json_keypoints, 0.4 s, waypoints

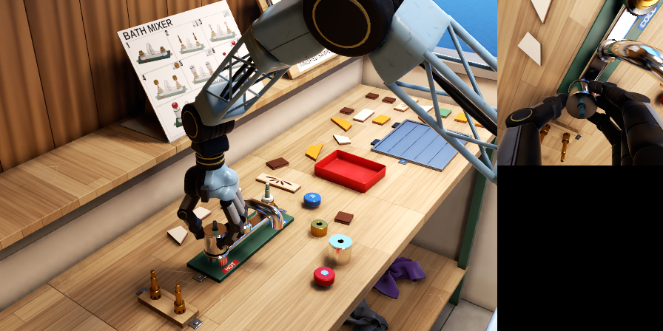R 763 39 91, 0 0 -100, -90 -44 0, 46, tips 0 -33 175, 30 21 175, 0 36 178, -30 22 175. Camera 111 793 820, 52 -70 -49, -81 -59 -2
{"arm": {"points": [763.5, 38.8, 210.5, 793.2, 53.4, 90.5, 733.6, 24.6, 90.5], "thumb": [0.0, -33.3, 175.1], "index": [30.3, 21.3, 175.4], "middle": [0.0, 36.2, 178.1], "ring": [-30.3, 21.7, 175.4]}}

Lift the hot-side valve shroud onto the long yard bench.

{"arm": {"points": [761.5, 37.9, 211.4, 769.2, 62.9, 91.5, 754.5, 13.4, 91.3], "thumb": [0.0, -15.6, 170.1], "index": [30.3, 20.3, 175.3], "middle": [0.0, 17.7, 174.0], "ring": [-30.3, 20.5, 175.1]}}
